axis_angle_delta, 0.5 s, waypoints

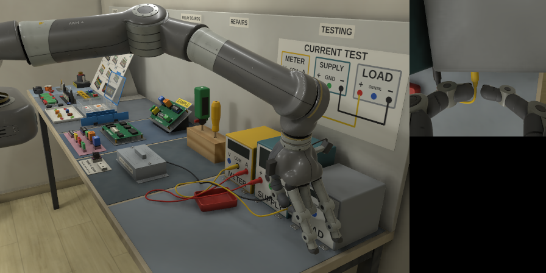R 594 -456 66, 14 14 -98, -14 -98 -16, 8, tips 0 -18 158, 30 119 161, 0 14 159, -30 120 161. Base. Camera 26 -950 509, 53 77 -35, 83 -56 0

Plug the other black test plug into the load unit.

position: -0.6 0.5 0.5; rotation: -0.12 -0.65 0.75 1.3; gripper: 1.4; thumb: 0.0 -0.2 0.0; index: 0.0 0.5 -0.4; middle: 0.0 0.3 0.1; ring: 0.0 0.4 -0.4
